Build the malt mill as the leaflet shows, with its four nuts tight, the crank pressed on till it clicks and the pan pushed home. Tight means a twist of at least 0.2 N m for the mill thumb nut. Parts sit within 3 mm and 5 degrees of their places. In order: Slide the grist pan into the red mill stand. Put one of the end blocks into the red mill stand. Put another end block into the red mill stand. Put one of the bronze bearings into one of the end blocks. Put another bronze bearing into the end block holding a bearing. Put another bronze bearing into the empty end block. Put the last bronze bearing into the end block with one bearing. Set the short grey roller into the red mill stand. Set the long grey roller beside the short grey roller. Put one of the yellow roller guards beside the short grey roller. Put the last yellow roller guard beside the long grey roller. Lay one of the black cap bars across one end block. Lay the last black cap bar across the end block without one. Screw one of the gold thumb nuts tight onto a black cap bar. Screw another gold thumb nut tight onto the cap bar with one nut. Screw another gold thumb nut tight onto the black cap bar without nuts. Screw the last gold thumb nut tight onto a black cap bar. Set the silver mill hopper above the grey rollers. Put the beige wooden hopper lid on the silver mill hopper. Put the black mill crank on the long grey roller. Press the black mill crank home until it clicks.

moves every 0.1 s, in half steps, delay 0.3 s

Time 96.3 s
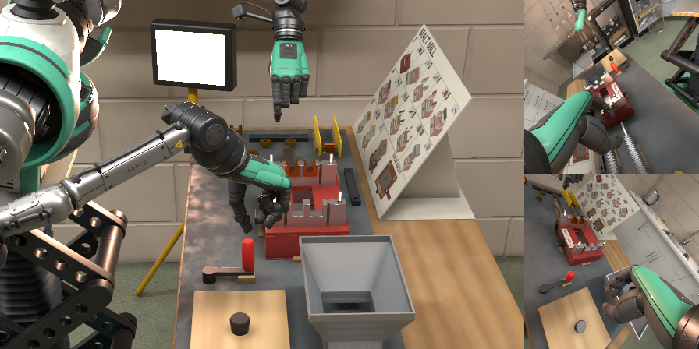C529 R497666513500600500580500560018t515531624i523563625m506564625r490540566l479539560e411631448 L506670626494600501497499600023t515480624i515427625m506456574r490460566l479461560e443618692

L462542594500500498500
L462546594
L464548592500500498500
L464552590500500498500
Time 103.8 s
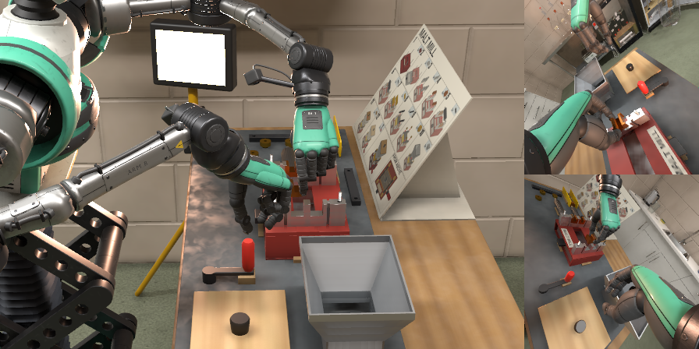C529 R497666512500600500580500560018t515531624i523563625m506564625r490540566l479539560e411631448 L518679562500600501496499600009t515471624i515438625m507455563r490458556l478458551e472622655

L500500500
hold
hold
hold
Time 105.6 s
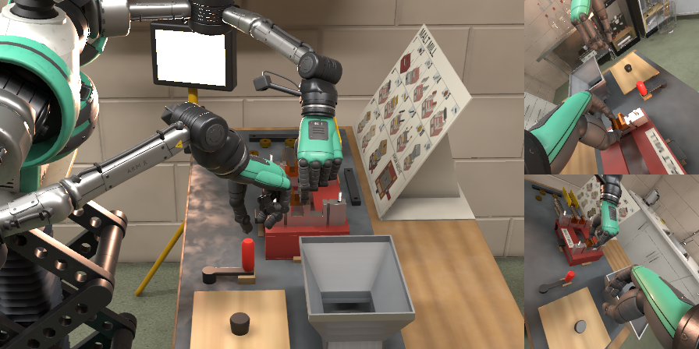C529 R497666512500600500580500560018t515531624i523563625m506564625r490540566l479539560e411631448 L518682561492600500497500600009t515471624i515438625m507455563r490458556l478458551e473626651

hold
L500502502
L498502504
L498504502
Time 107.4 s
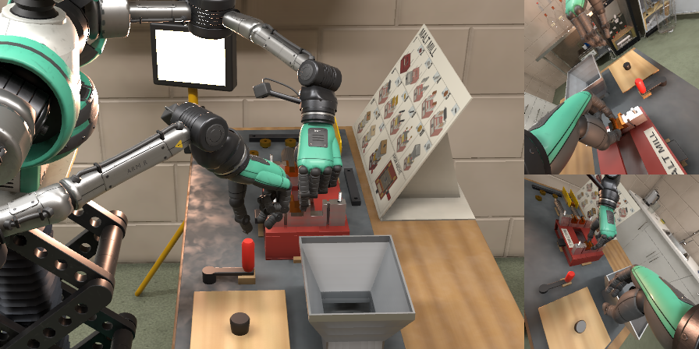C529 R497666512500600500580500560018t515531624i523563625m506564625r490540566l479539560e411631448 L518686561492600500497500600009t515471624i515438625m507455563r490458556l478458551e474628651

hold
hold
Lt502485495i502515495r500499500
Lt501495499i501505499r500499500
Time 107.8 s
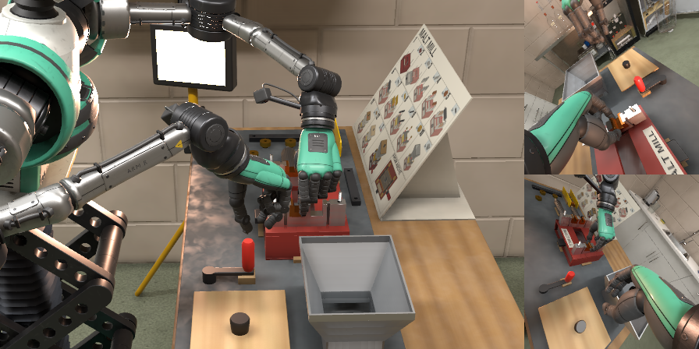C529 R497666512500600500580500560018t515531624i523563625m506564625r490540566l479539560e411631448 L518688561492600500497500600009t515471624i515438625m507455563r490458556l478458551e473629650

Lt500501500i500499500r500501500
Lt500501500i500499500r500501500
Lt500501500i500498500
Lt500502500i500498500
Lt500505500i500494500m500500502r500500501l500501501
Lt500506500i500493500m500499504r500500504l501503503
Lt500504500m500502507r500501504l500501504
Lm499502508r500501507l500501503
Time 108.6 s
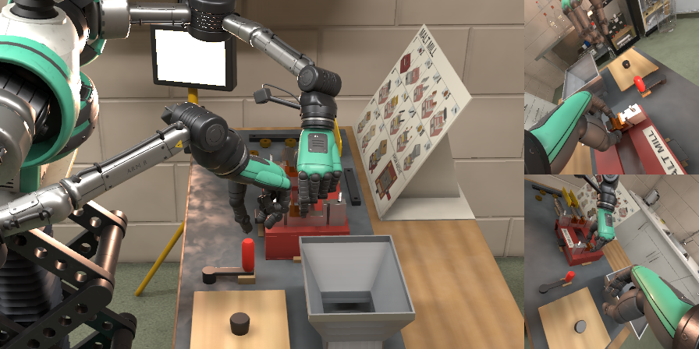C529 R497666512500600500580500560018t515531624i523563625m506564625r490540566l479539560e411631448 L518688561492600500497499600014t515474624i515435625m507455563r490458556l478458551e473629650

Lm499502506r500501505l501501505
Lm500500504r500501505l501501504
Lr500500502l501500504
Lr500500502
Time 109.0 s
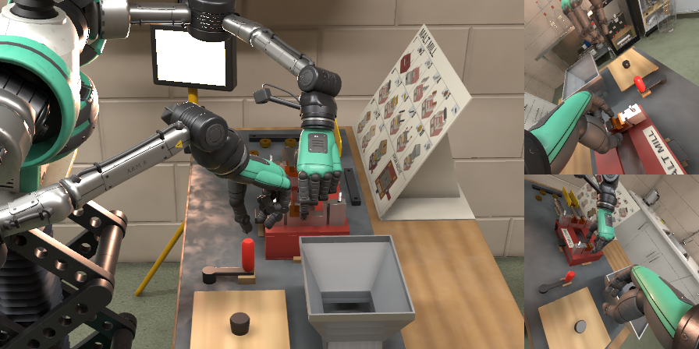C529 R497666512500600500580500560018t515531624i523563625m506564625r490540566l479539560e411631448 L518688561492600500497500600021t515479624i515428626m506457571r490459562l478460555e473630650

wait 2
L500492500
L500482502t500501500i500498500e500486504
L500460506e499476508
L501442514e497470514
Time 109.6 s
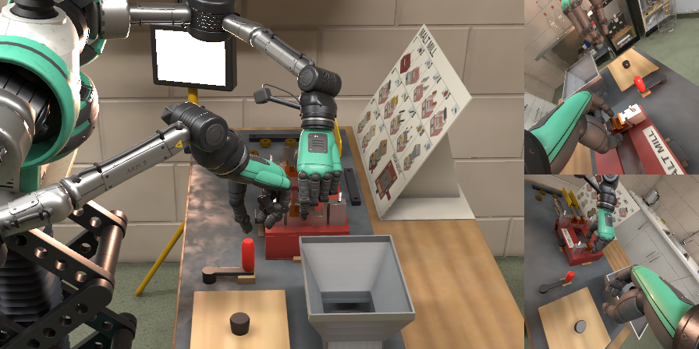C529 R497666512500600500580500560018t515531624i523563625m506564625r490540566l479539560e411631448 L518688561492600500497500600022t515479624i515428626m507457574r490460566l479461559e473629650

L506426534e492468526
L508426557e485468537
L513436579e479476549
L514450593500500498500e474484554
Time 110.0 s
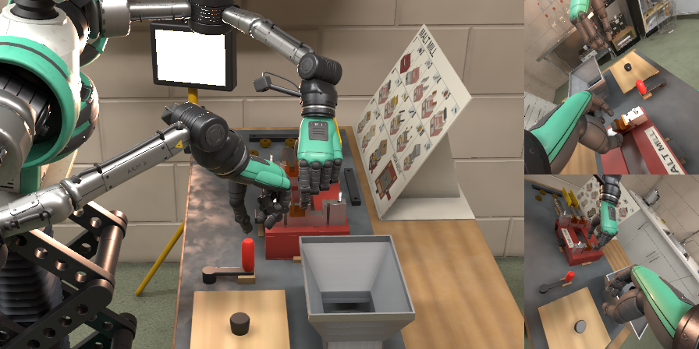C529 R497666512500600500580500560018t515531624i523563625m506564625r490540566l479539560e411631448 L518681562492600500497500600023t515480624i515426626m507456574r490460566l479461560e473625652

L517470603500502498500e472494554
L519482608500502498500e470498552
L519498610500502498500e471504548
L517506609e471508544
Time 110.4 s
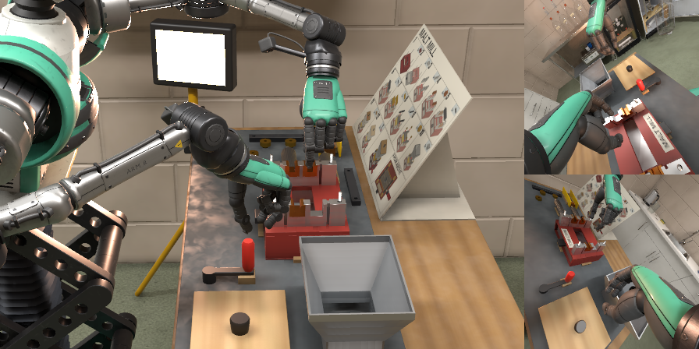C529 R497666512500600500580500560018t515531624i523563625m506564625r490540566l479539560e411631448 L521668577493600500497500600023t515480624i515426626m507456574r490460566l479461560e470620662

L517514607500500498500e471512540
L517520607e474514534
L517528607502502498500e478514527
L517532605502502498500e478514523
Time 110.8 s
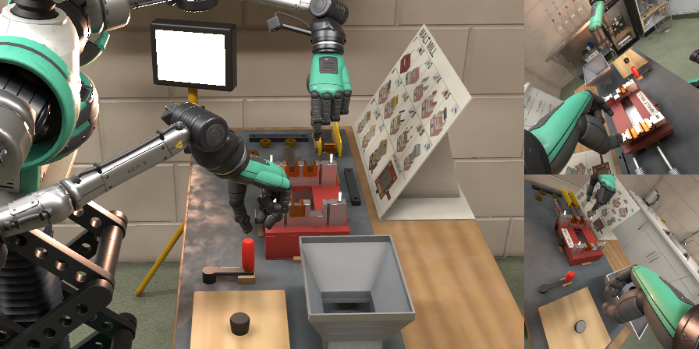C529 R497666512500600500580500560018t515531624i523563625m506564625r490540566l479539560e411631448 L526666599495600500498500600023t515480624i515426626m507456574r490460566l479461560e464621672

L517538603e483516517
L517544601500500498500e487518513
L517548597500500496500e493518508
L516552595
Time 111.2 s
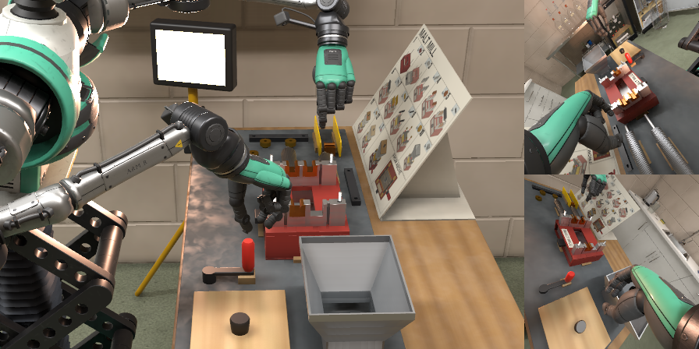C529 R497666513500600500580500560018t515531624i523563625m506564625r490540566l479539560e411631448 L530672621497600500499500600023t515480624i515426626m507456574r490460566l479461560e459624679

L514558593502502496500
L512566585
L511568569
L509564551500500498500
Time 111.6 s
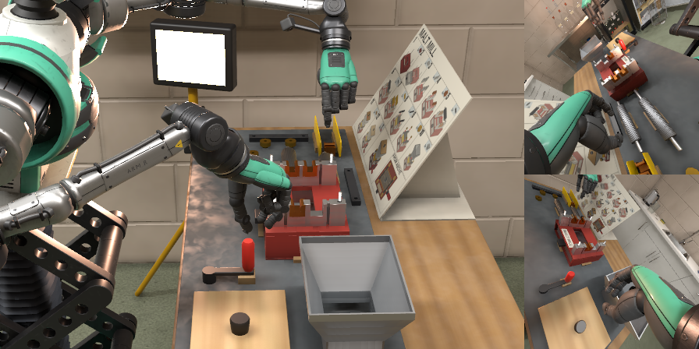C529 R497666513500600500580500560018t515531624i523563625m506564625r490540566l479539560e411631448 L534681641498600499499501600023t515480624i515426626m507456574r490460566l479461560e457628680

L504546530
L501526512
L502510502
hold
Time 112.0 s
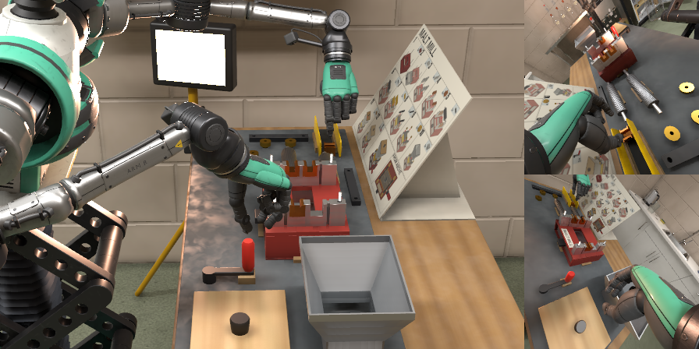C529 R497666513500600500580500560018t515531624i523563625m506564625r490540566l479539560e411631448 L537695656499600499499501600023t515480624i515426626m507456574r490460566l479461560e459634677

L500500500
hold
hold
L500504500
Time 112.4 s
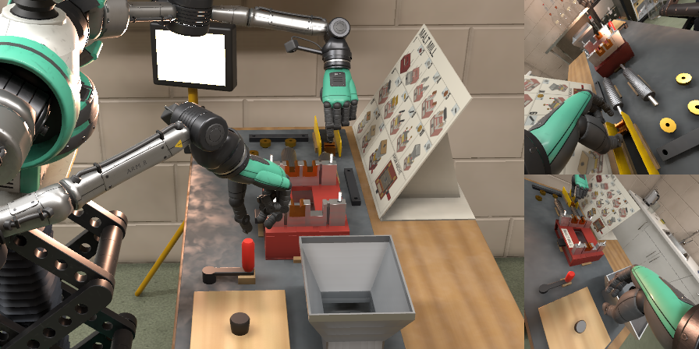C529 R497666513500600500580500560018t515531624i523563625m506564625r490540566l479539560e411631448 L537699658500600500499500600023t515480624i515426626m507456574r490460566l479461560e460636675

L502510500
L504522500502500500500
L504530500
L502532500
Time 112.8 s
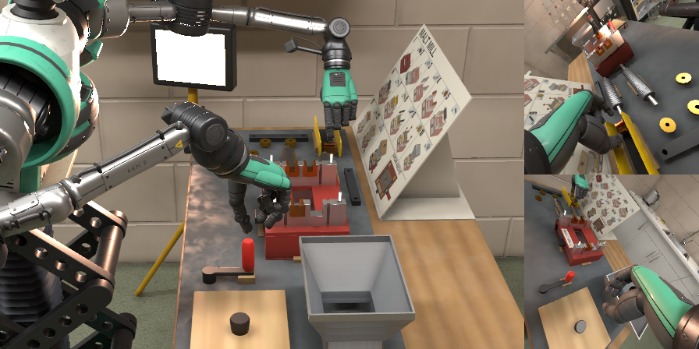C529 R497666513500600500580500560018t515531624i523563625m506564625r490540566l479539560e411631448 L537699658500600500499500600023t515480624i515426626m507456574r490460566l479461560e460636676

L500526500
L500518500
L500508500
L500502500
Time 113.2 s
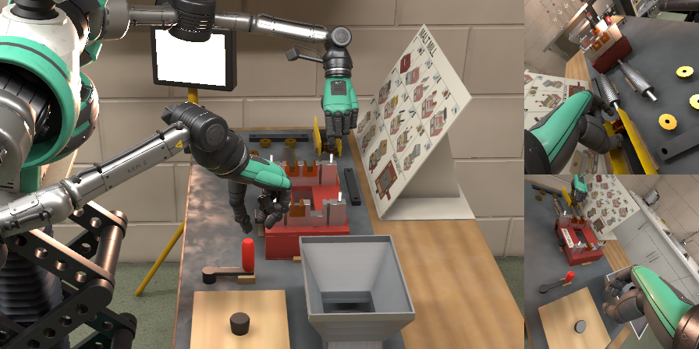C529 R497666512500600500580500560018t515531624i523563625m506564625r490540566l479539560e411631448 L538704658500600500499500600023t515480624i515426626m507456574r490460566l479461560e462639673

hold
Lt500497500i500503500
Lt500495500i500505500
Lt500495500i500505500
Lt500496500i500506500
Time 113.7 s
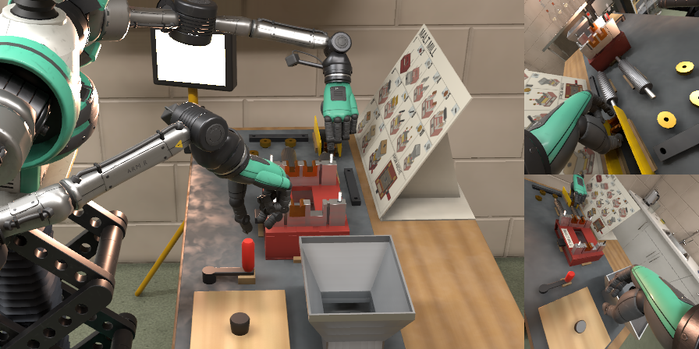C529 R497666512500600500580500560018t515531624i523563625m506564625r490540566l479539560e411631448 L538707658500600501499499600023t515480624i515426626m507456574r490460566l479461560e462640671

Lt500496500i500506500
Lt500496500i500506500
Lt500496500i500506500
Lt500496500i500501500
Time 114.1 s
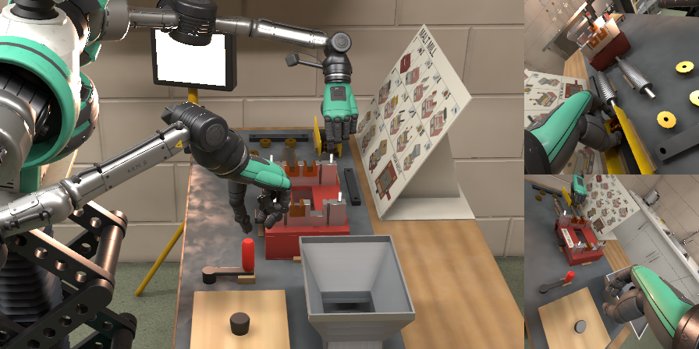C529 R497666513500600500580500560018t515531624i523563625m506564625r490540566l479539560e411631448 L538707658500600501499499600015t515475624i515431626m507456574r490460566l479461560e462640672

Lt500498500
Lt500494498i501510497r500500499l500500499
L500500500t501487496i502518495m500500497r500500497l500500497
Lt502481494i504522492
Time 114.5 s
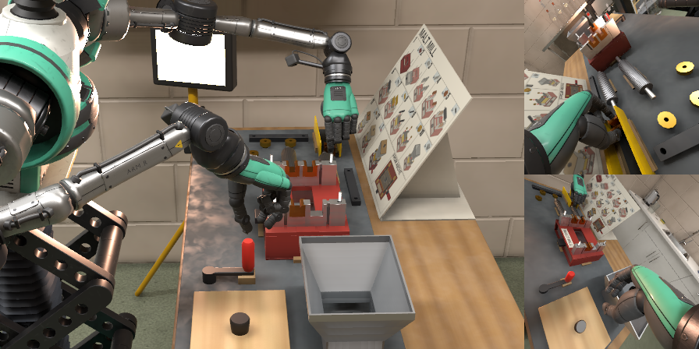C529 R497666512500600500580500560018t515531624i523563625m506564625r490540566l479539560e411631448 L538707658500600501499499600009t515471625i515436626m507456574r490460566l479461560e462640672

Lt502480494m500500497r500500497l501500497
Lt502479493m500500497r500500497l501499498
Lm500500497l501499498
Lm500500497r500500497l500500498
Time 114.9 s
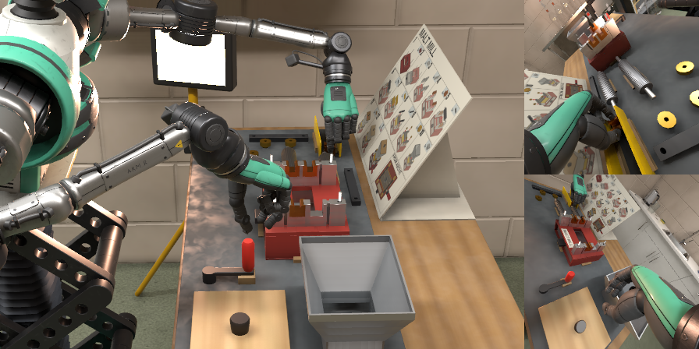C529 R497666512500600500580500560018t515531624i523563625m506564625r490540566l479539560e411631448 L538707658500600501499499600007t515470624i517439625m507456571r490460564l479461557e462640671

hold
L500498500t503480493m500500497r499500497l500500498
L500492500
L500480498t504480493m500500497r500499498l500499498
L498454496e493472520
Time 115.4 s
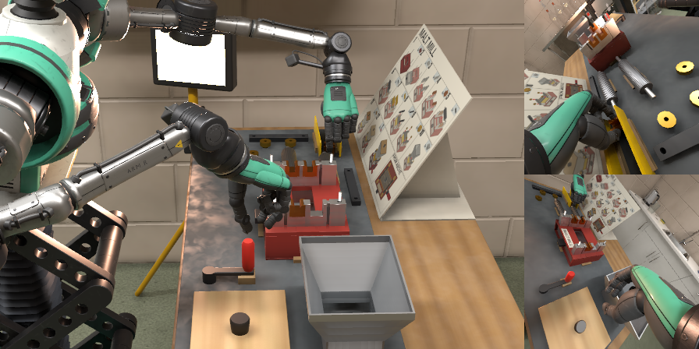C529 R497666513500600500580500560018t515531624i523563625m506564625r490540566l479539560e411631448 L538707658500600501499499600007t515470624i518439626m507456567r491460560l479460554e462640671

L499432490e488462527
L497410482m500499499r499499499l500499499e484458529
L496402472500498500500e484460527
L496394464500492500500e480456527
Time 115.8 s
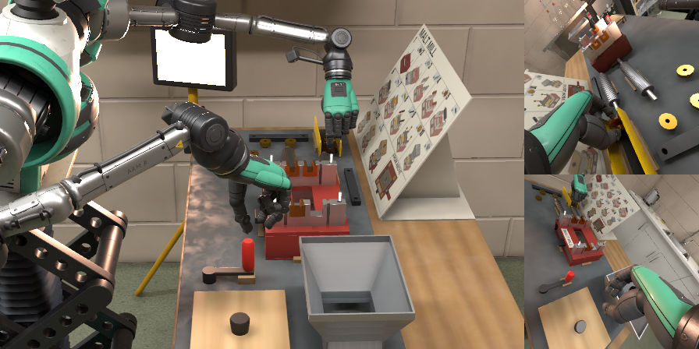C529 R497666513500600500580500560018t515531624i523563625m506564625r490540566l479539560e411631448 L538703657500600501499499600007t515470624i518439626m507456564r490459557l479459552e461637673

L493398457500486502500r500498499e480458525
L493400449498478502500e476460524
L494404443498470500500
L492408437498464500500
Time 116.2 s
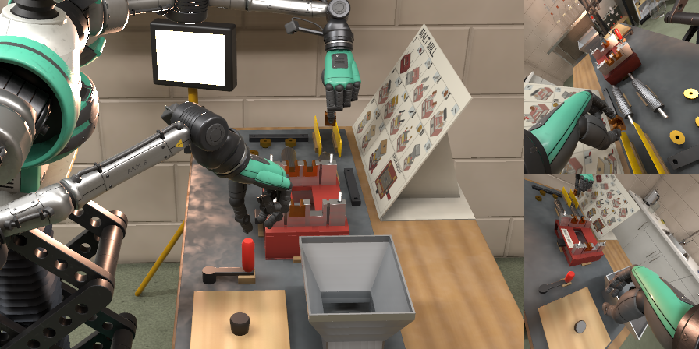C529 R497666513500600500580500560018t515531624i523563625m506564625r490540566l479539560e411631448 L537684652501600501497499600008t516470624i518439626m507455563r490458557l478458551e458629679

L491412433500462500500
L491418427500462500500
L491426423498462500500t504480494e492464503
L491436421498462500500e496462498
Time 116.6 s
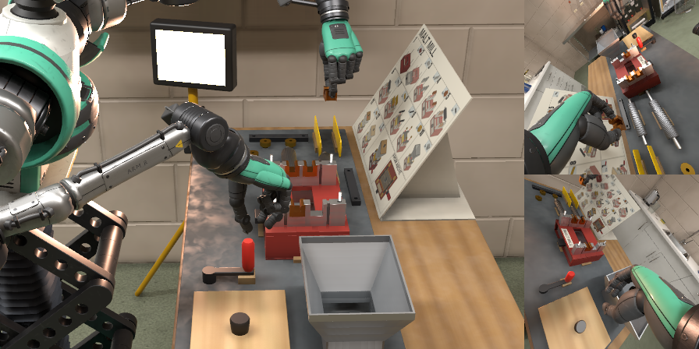C529 R497666513500600500580500560018t515531624i523563625m506564625r490540566l479539560e411631448 L535664641500600501478499597008t516470624i518439626m507455563r490457556l478458551e453621685

L489442419500462500500e501460492
L490450415500462500500
L488460415498462500500
L490468413498462500500
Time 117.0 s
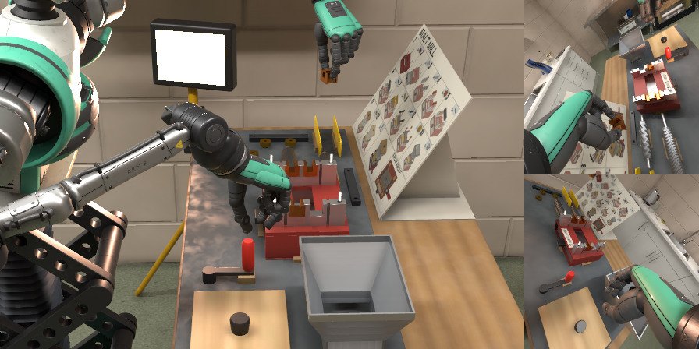C529 R497666512500600500580500560018t515531624i523563625m506564625r490540566l479539560e411631448 L533649626500600501452500588008t516470624i518439626m507455563r490457556l478458551e451614686

L490478415500462500500
L490488415500462500500e523460461
L490496417500460500500e523460457
L489506419500460500500e527464450
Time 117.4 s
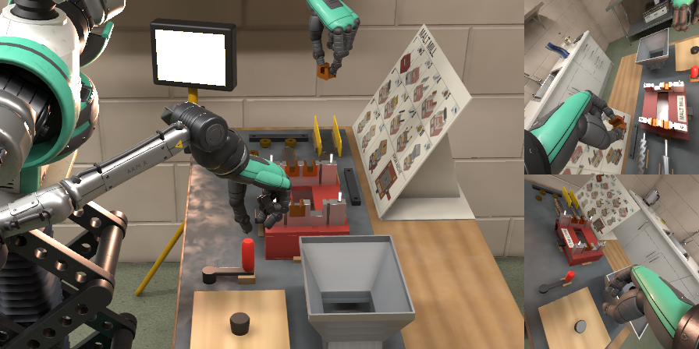C529 R497666513500600500580500560018t515531624i523563625m506564625r490540566l479539560e411631448 L531640608500600500431500572008t517470624i518439626m507455563r490457556l478458551e453607682

L489518421500462500500e528470448
L491528425500462500500t504479493i501519493e528472442
L493538427500462500500
L493548431500460498500
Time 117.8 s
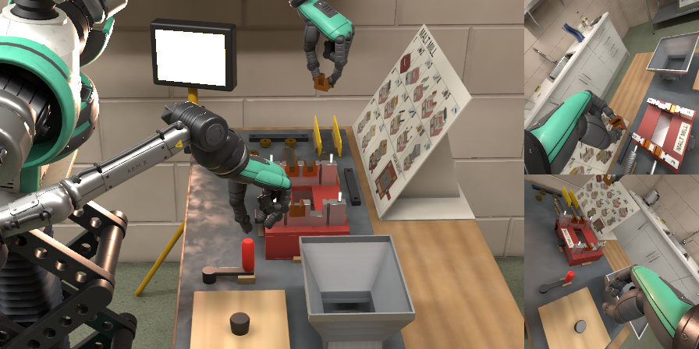C529 R497666512500600500580500560018t515531624i523563625m506564625r490540566l479539560e411631448 L528639591500600501414500550008t517470624i518439626m507455563r490457556l478458551e458599673

L492560437500462498500
L492574443500462500500t500480493
L493584449500464500500e531512428
L493592455498472500500e528522436
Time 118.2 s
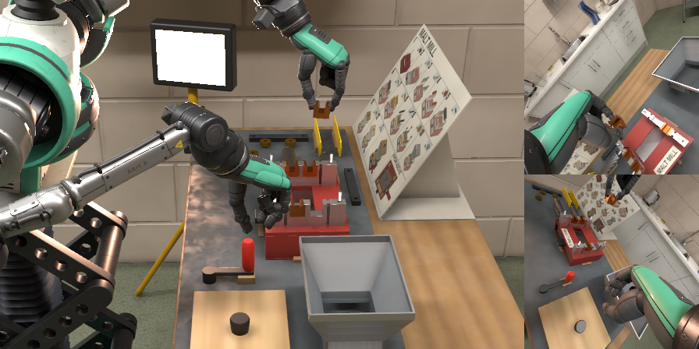C529 R497666512500600500580500560018t515531624i523563625m506564625r490540566l479539560e411631448 L526647576500600500403500525007t519470624i516439626m507455563r490457556l478458551e464595659

L494592464498480498500e526532446
L496584476500488500500e521534459
L497562486t498480493
L498538494
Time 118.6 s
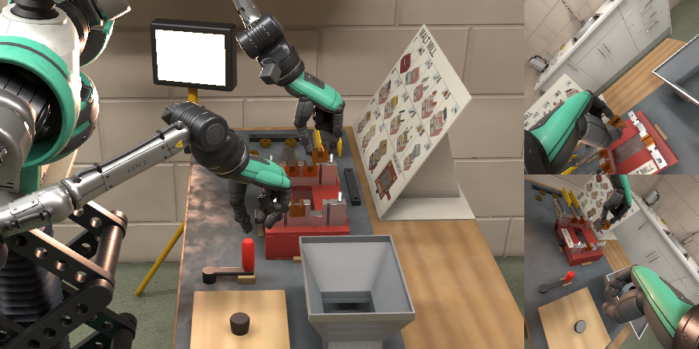C529 R497666512500600500580500560018t515531624i523563625m506564625r490540566l479539560e411631448 L525664565500600500400500502007t519469624i516438626m507455563r490457556l478458551e470597645

L500516500
L500504500
L498500500
hold
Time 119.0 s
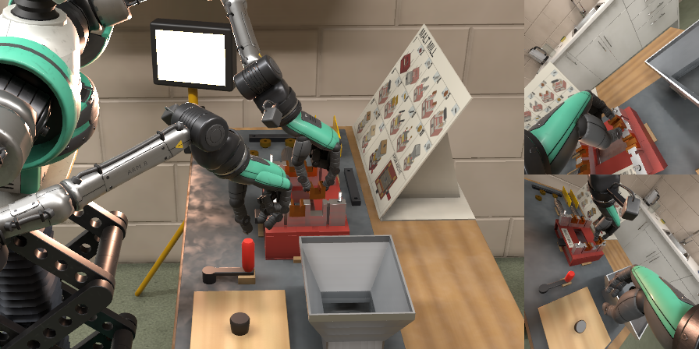C529 R497666512500600500580500560018t515531624i523563625m506564625r490540566l479539560e411631448 L524678562500600500400500496007t517469624i516438626m507455563r490457556l478458551e473603639

hold
Li503521492
hold
hold
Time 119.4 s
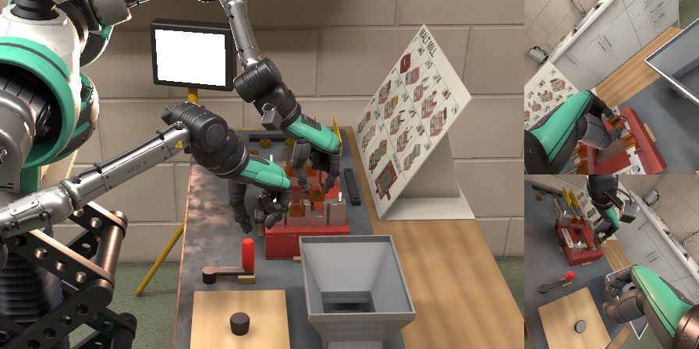C529 R497666512500600500580500560018t515531624i523563625m506564625r490540566l479539560e411631448 L524678562500600500400500496007t516469624i516438626m507455563r490457556l478458551e473604639

L500500500500506496500
L500502500500512494500
L500502500500510494500
hold
L500502500
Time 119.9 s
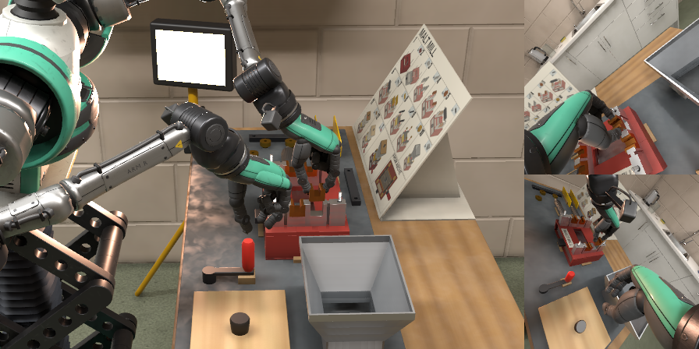C529 R497666512500600500580500560018t515531624i523563625m506564625r490540566l479539560e411631448 L524678562501600500400501498007t516469624i515438626m507455563r490457556l478458551e473604639

L500506500
L500508502
L498506502
L498504500
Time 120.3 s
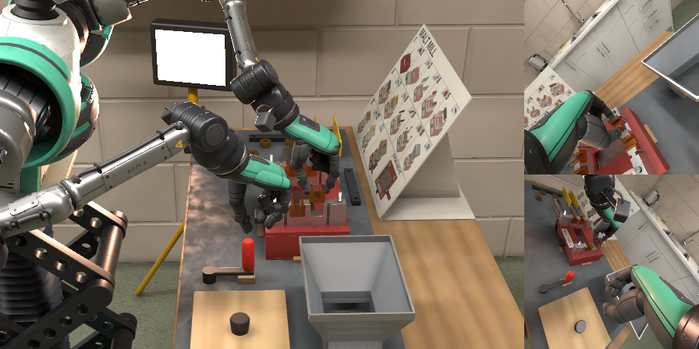C529 R497666513500600500580500560018t515531624i523563625m506564625r490540566l479539560e411631448 L524679562504600500400504502007t516469624i515438626m507455563r490457556l478458551e473604640

Lt500481493i504521492
L498502498
L500502498
hold
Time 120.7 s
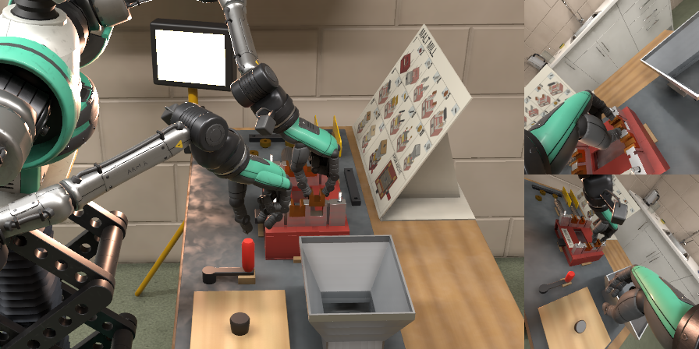C529 R497666513500600500580500560018t515531624i523563625m506564625r490540566l479539560e411631448 L524681562504600500400504502007t516469624i515438626m507455563r490457556l478458551e473605640

L500500502
L500502502
L500502502
L498504500
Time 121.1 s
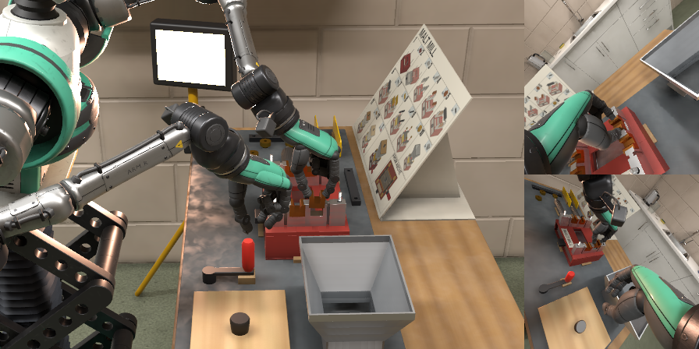C529 R497666513500600500580500560018t515531624i523563625m506564625r490540566l479539560e411631448 L524681561504600500400504502007t516469624i516438626m507455563r490457556l478458551e473605639

L498504500
hold
hold
hold
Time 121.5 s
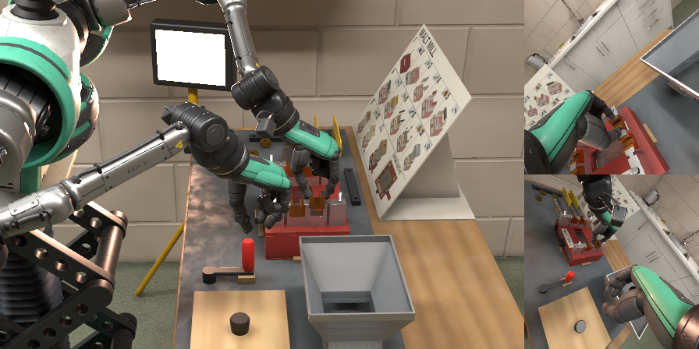C529 R497666512500600500580500560018t515531624i523563625m506564625r490540566l479539560e411631448 L524682562504600500400504502007t516469624i516438626m507455563r490457556l478458551e474605639

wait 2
L500502500
hold
L498504500
L498504500t500486496i502516495
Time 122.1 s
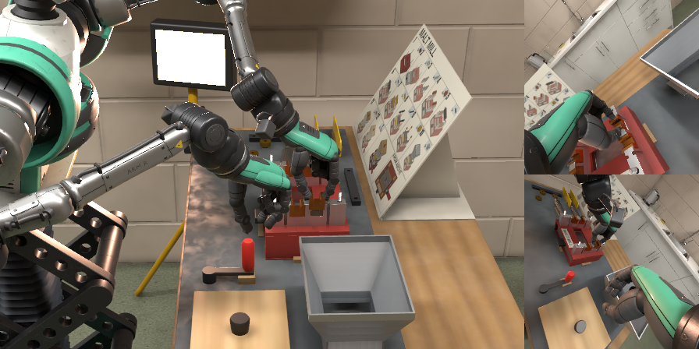C529 R497666512500600500580500560018t515531624i523563625m506564625r490540566l479539560e411631448 L524682562504600500400504502007t516469624i516438626m507455563r490457556l478458551e474605639

Lt500495499i501506499
Lt500501500i500499500
Lt500501500i500499500
Lt500502500i500499500
Lt500503500i500498500
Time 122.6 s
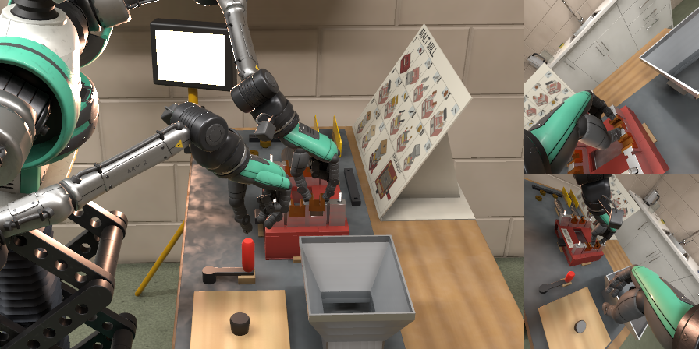C529 R497666513500600500580500560018t515531624i523563625m506564625r490540566l479539560e411631448 L524683562504600500400504502008t516469624i516437626m507455563r490457556l478458551e474606639

Lt500506500i500494499m500500502r500501501l500501501
Lt499507500i499493499m500501506r500500503
Lt499507500m500500506r500501504l500501504
L500502500t499506501i499499500m500500506r500503505
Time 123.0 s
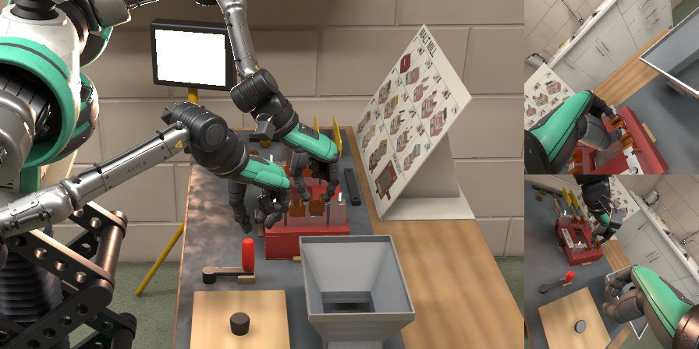C529 R497666513500600500580500560018t515531624i523563625m506564625r490540566l479539560e411631448 L524683562504600500400504502010t516471624i516436626m507455563r490457556l478458551e474606639

Lt498503501i499501500m499500506r500502508l501501507
Lt499497500i500504499r500501505
Lt500490499i501510498m500500499r500499500l501500501
Lt501487497i502514497m500500497r500500497l501500497
